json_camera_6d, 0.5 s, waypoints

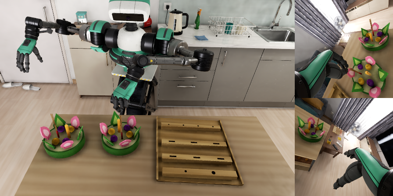R -611 -177 1100, -3 80 60, -26 57 -78, 96, tips 15 -12 123, 21 106 124, 4 106 125, -13 107 122, -28 104 102. L -114 42 892, -4 81 59, 63 -44 64, 0, tips 16 -40 124, 24 -53 125, 6 -56 125, -9 -40 61, -22 -40 55. Base. Camera 1630, 3 -80 -60
{"right": {"position": [-0.611, -0.177, 1.100], "rotation": [0.965, 0.181, -0.191, -0.261, 0.573, -0.776], "gripper": 0.096, "thumb": [0.015, -0.012, 0.123], "index": [0.021, 0.106, 0.124], "middle": [0.004, 0.106, 0.125], "ring": [-0.013, 0.107, 0.122], "little": [-0.028, 0.104, 0.102]}, "left": {"position": [-0.114, 0.042, 0.892], "rotation": [-0.775, -0.398, 0.491, 0.631, -0.438, 0.640], "gripper": 0.000, "thumb": [0.016, -0.040, 0.124], "index": [0.024, -0.053, 0.125], "middle": [0.006, -0.056, 0.125], "ring": [-0.009, -0.040, 0.061], "little": [-0.022, -0.040, 0.055]}, "base": [0.000, 0.000, 0.000]}

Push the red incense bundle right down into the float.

{"right": {"position": [-0.611, -0.177, 1.100], "rotation": [0.965, 0.180, -0.191, -0.261, 0.573, -0.777], "gripper": 0.096, "thumb": [0.015, -0.012, 0.123], "index": [0.021, 0.106, 0.124], "middle": [0.004, 0.106, 0.125], "ring": [-0.013, 0.107, 0.122], "little": [-0.028, 0.104, 0.102]}, "left": {"position": [-0.071, -0.012, 0.891], "rotation": [-0.774, -0.398, 0.492, 0.631, -0.438, 0.640], "gripper": 0.050, "thumb": [0.016, -0.014, 0.124], "index": [0.024, -0.079, 0.125], "middle": [0.006, -0.080, 0.125], "ring": [-0.010, -0.040, 0.064], "little": [-0.022, -0.040, 0.058]}, "base": [0.000, 0.000, 0.000]}
